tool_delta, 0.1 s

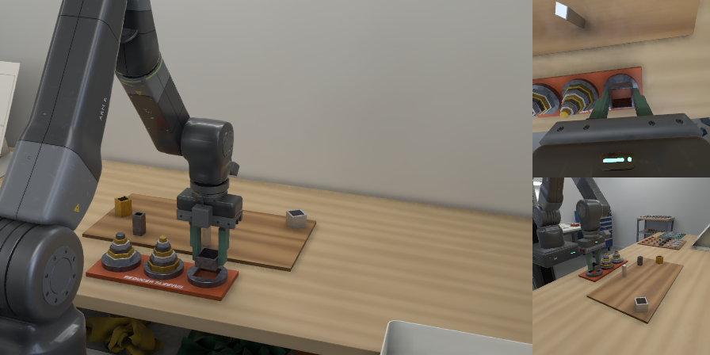R -87 622 1166, 0 100 1, 95 0 -31, 40. Base. Camera 1476, 1 37 93, 100 -3 0

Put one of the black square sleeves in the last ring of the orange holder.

R494499504500500497490 B500500500
